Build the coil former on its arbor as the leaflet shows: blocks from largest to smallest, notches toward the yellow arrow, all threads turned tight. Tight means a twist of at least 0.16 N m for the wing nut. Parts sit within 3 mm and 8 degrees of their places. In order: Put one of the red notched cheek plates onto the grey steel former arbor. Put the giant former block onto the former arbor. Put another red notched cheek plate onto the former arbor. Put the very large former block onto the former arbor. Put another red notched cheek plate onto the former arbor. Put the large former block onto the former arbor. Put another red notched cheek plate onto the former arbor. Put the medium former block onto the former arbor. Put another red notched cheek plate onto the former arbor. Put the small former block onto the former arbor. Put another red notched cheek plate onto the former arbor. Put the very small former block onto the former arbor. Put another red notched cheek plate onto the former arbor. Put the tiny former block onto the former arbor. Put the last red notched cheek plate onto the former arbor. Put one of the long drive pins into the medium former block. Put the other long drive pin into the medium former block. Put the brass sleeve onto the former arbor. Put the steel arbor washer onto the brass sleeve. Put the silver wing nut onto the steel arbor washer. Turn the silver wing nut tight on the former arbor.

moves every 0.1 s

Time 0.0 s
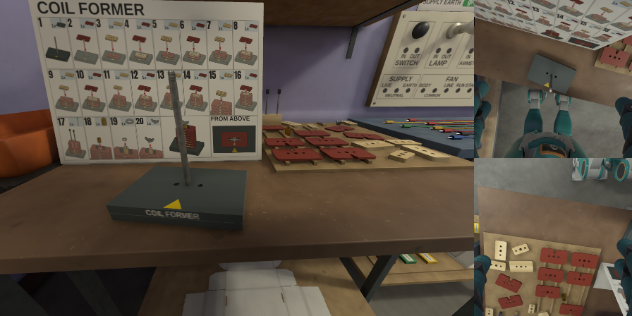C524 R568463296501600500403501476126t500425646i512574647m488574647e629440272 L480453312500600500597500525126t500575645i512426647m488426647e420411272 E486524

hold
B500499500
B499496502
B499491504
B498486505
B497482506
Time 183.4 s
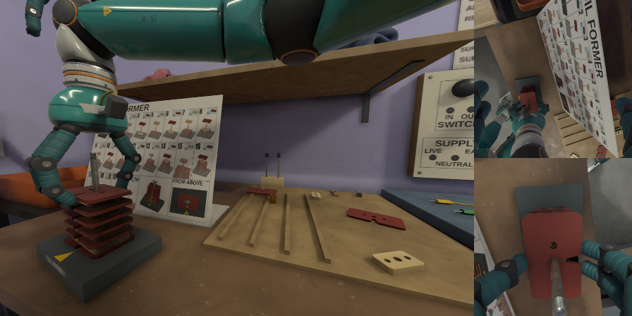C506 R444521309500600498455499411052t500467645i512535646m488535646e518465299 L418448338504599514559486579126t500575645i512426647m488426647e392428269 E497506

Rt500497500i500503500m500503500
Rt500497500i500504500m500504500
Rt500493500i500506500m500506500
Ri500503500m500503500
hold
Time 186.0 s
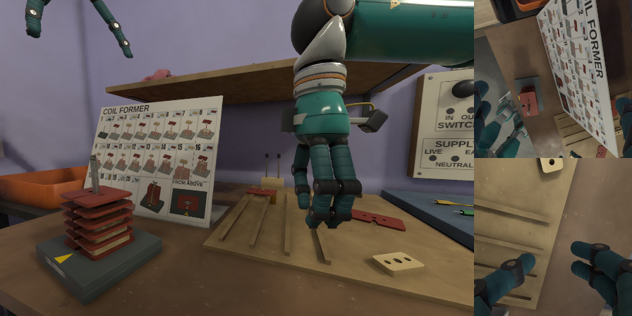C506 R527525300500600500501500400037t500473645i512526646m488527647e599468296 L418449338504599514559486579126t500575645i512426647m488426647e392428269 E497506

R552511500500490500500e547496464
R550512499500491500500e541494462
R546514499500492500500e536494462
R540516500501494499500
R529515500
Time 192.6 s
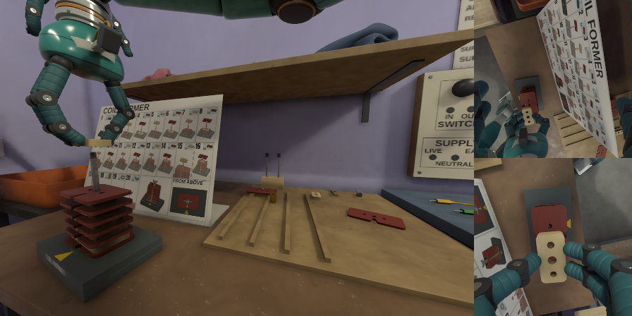C506 R444501308499600499453498412022t500479645i512518646m488519646e517454296 L418448338504599514559486579126t500575645i512426647m488426647e392428270 E497506

R500510500
R500510500
R500510500
R500509500
R500507500
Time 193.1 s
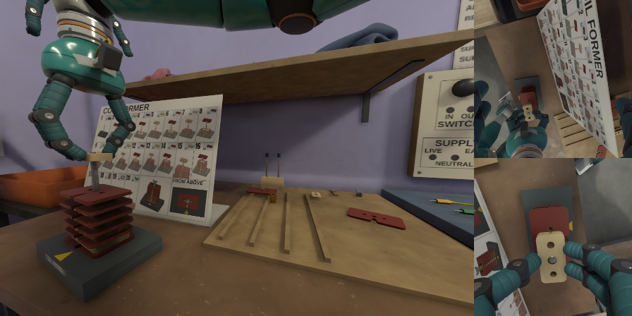C506 R444505308499600499453498412022t500479645i512518646m488519646e518456297 L418448338504599514559486579126t500575645i512426647m488426647e392428270 E497506

R500505500
hold
hold
hold
R499507500
R499515500
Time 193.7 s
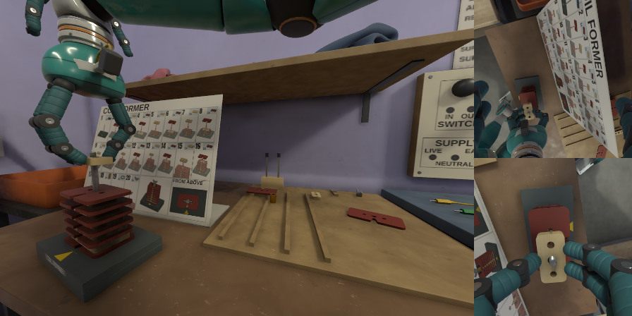C506 R444508308499600499453498412022t500479645i512518646m488519646e518458298 L418448338504599514560486579126t500575645i512426647m488426647e392428270 E497506

R500521500
R500522500
R500518500
R499511500t500516494i500487495m500487496
R499505500t500505499i500495499m500496499
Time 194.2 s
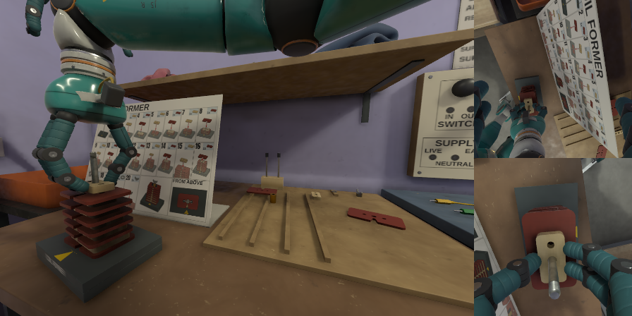C506 R444517308499600499453498412022t500479645i512518646m488519646e518463299 L418448338504599514560486579126t500575645i512426647m488426647e392428270 E497506

Rt500499500i500501500m500501500
R500501500t500498500i500502500m500502500
Rt500497500i500503500m500503500
Rt500496500i500504500m500504500
Rt500493500i500507500m500507500
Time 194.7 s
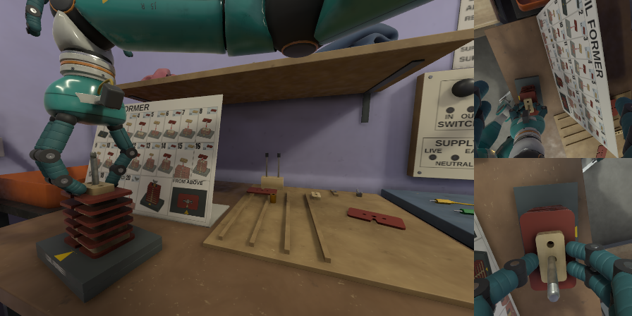C506 R444517308499600499453498412029t500476645i512522646m488522646e519463299 L418448338504599514560486579126t500575645i512426647m488426647e392428270 E497506

Rt500493500m500505500
Rt500493501
Rt500495501
Rt500500501
Rt500502500
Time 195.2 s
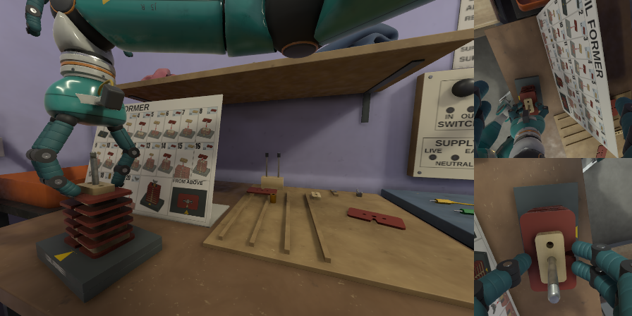C506 R444518308499600499453498412041t500469646i512527646m488527646e519463299 L418448338504599514559486579126t500575645i512426647m488426647e392428270 E497506

hold
Rt500502500
Rt500502500
R500499500
R503493499
R509486496
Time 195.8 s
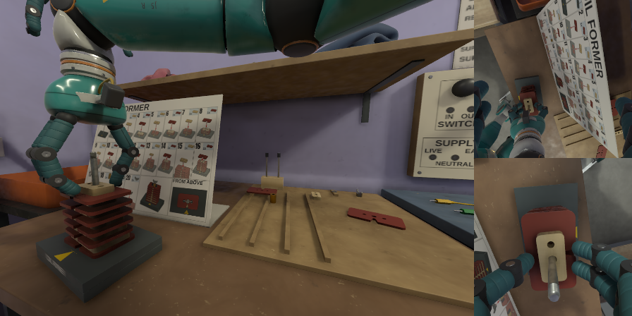C506 R444516308499600499453498412039t500472646i512527646m488527646e519462299 L418448338504599514559486579126t500575645i512426647m488426647e392428270 E497506

R524482489
R538483485t500496500i500504500m500504500
R547494492500496500500t500487500i500513500m500513500
R551507501500492500500
R551518509500489500500t500491500
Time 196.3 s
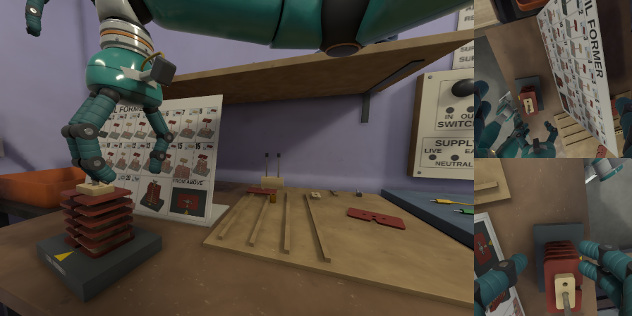C506 R464512304498600499458499409057t500462646i512537647m488537647e540460306 L418448338504599514559486579126t500575645i512426647m488426647e392428270 E497506

R549523513500488500500
R547525516499488500500
R547525518500488500500
R545523523500487500500
R542521527500486500500e538509496
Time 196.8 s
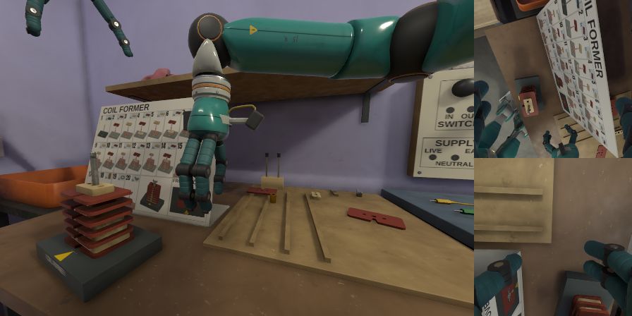C506 R490525313498600498480498402064t500459646i512540646m488540646e566468308 L418448338504599514559486579126t500575645i512426647m488426647e392428269 E497506

R533516526501481500500
R523510523501475500500
R515507520501470500500
R511505518501467501500
R510504517501466501500
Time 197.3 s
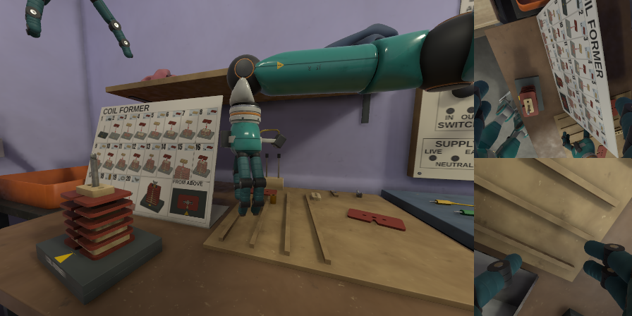C506 R503531325499600498528499404064t500459646i512540646m488540646e576472307 L418449338504599514559486579126t500575645i512426647m488426647e392428269 E497506

R509503518501466501500
R508502519501466501500
R507503519501466501500
R507503519501466501500
R506502520501466501500
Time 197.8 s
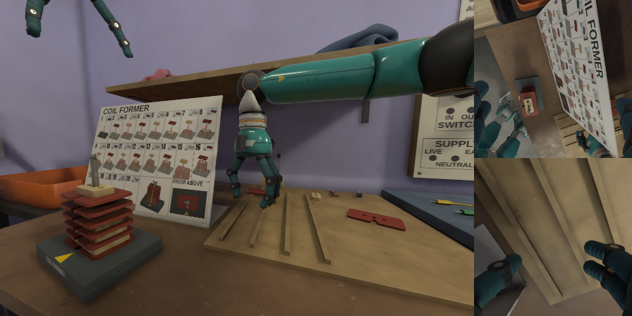C506 R507533335499600498580500440064t500459646i512540646m488540646e576474306 L418449338504599514559486579126t500575645i512426647m488426647e392428269 E497506

R505501521502466501500
R505501522502466500500
R505501522501466500500
R505500522501466501500
R504500523501466501500
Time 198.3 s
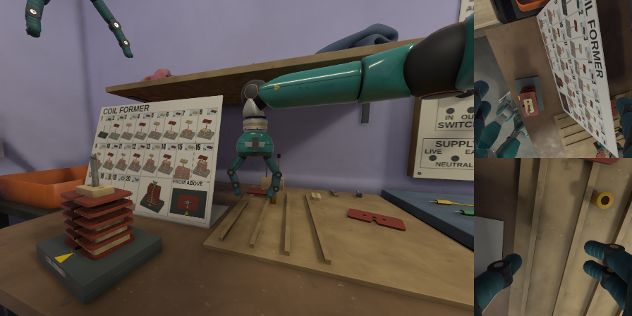C506 R510533347500600499600500499064t500459646i512540646m488540646e573474307 L418449338504599514559486579126t500575645i512426647m488426647e392428269 E497506

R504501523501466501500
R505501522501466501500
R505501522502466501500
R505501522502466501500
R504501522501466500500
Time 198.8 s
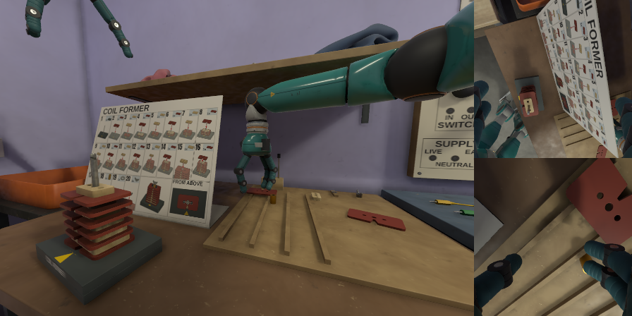C506 R513533359500600499581501558064t500459646i512540646m488540646e567475308 L418449338504599514560486579126t500575645i512426647m488426647e392428269 E497506

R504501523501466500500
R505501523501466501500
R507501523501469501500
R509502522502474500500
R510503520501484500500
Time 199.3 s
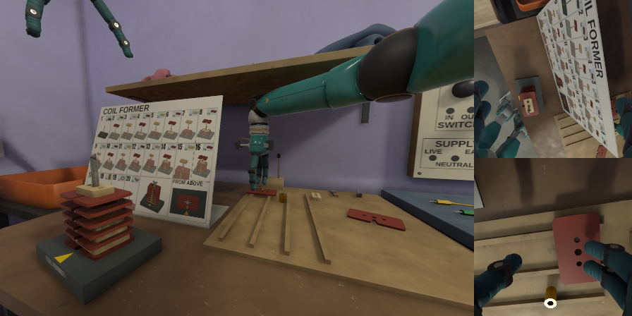C506 R516534372500600500536500593064t500459646i512540646m488540646e557475309 L418449338504599514560486579126t500575645i512426647m488426647e392428269 E497506

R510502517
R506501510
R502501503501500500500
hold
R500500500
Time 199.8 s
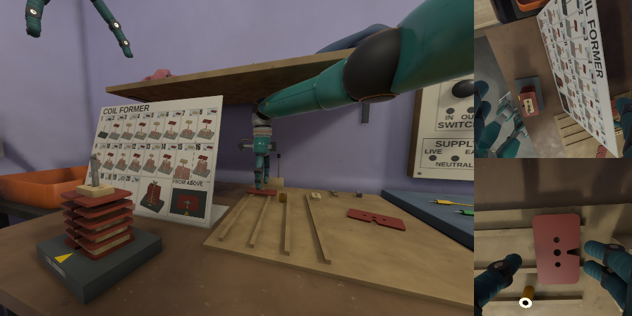C506 R519534376500600500531500595064t500459646i512540646m488540646e552475309 L418449338504599514560486579126t500575645i512426647m488426647e392428269 E497506

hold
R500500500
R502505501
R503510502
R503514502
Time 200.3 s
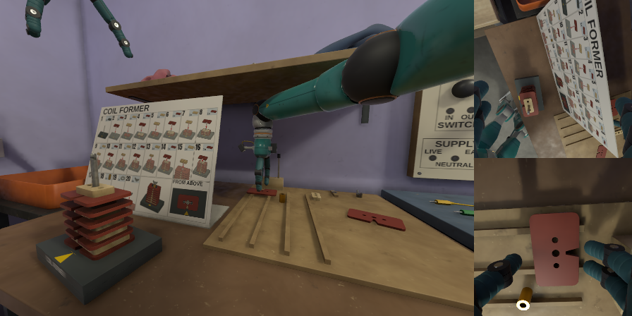C506 R520536377500600500531500595064t500459646i512540646m488540646e551476309 L418449338504599514560486579126t500575645i512426647m488426647e392428269 E497506

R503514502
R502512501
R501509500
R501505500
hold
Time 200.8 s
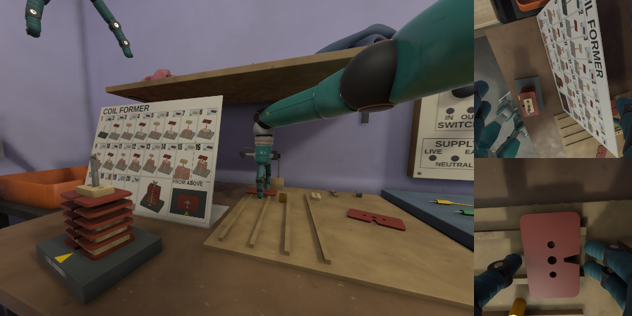C506 R521541377500600500531500595064t500459646i512540646m488540646e550479308 L418449338504599514559486579126t500575645i512426647m488426647e392428269 E497506

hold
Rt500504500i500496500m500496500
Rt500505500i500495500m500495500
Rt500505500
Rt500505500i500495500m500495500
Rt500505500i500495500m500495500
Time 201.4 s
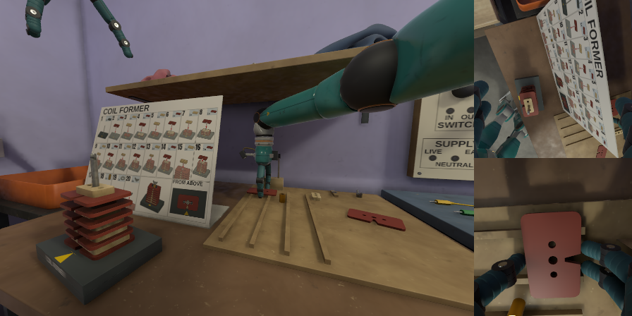C506 R521541377500600501531499595056t500464646i512536646m488537646e551479308 L418449338504599514559486579126t500575645i512426647m488426647e392428269 E497506

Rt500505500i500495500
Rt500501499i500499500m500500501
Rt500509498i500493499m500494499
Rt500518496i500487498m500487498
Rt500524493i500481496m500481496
